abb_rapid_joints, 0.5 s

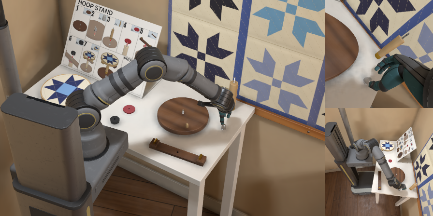R joints 55 49 2 84 54 33 -93, 445 -371 51, 0 0 -100, 100 -7 0, 31, tips 12 18 105, 20 61 105, 5 61 105. Torso joints 541. Base. Camera -1040 -696 1425, 70 27 -66, 37 -93 1
MoveAbsJ [54.8,49.0,1.8,84.4,54.0,33.0,-93.0], vmax, fine, tool0;
g_MoveTo 30.6;
Set_thumb [12.3,17.7,104.7];
Set_index [20.2,61.0,105.3];
Set_middle [5.1,60.8,105.1];
Set_torso [540.6];
Set_base [0.0,0.0,0.0];

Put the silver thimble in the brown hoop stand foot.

MoveAbsJ [56.1,52.3,3.4,83.6,55.4,31.1,-96.1], vmax, fine, tool0;
Set_thumb [12.5,17.4,104.0];
Set_index [19.5,61.0,105.1];
Set_middle [5.2,60.9,104.6];
